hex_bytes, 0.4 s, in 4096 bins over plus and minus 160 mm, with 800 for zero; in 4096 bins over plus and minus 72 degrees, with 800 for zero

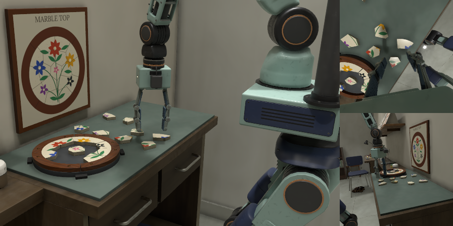R -43 393 1097, -1 100 0, 97 1 25, 69. Base. Camera 468, 1 31 95, 100 -4 0

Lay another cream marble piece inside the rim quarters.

94C99F8817FE8078F97F6800800800
